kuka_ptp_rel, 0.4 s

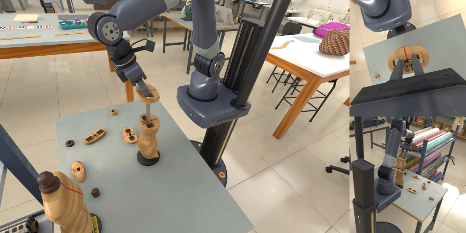R joints -14 30 81 6 95 13, 406 109 1116, -45 0 -89, 0 100 0, 27. Torso joints 580. Base. Camera 576 607 1448, -40 -65 -65, -89 45 9

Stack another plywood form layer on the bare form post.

PTP_REL {A1 -1.15, A2 0.90, A3 1.47, A4 -0.30, A5 -2.26, A6 -0.08}
GRIP(0.0)
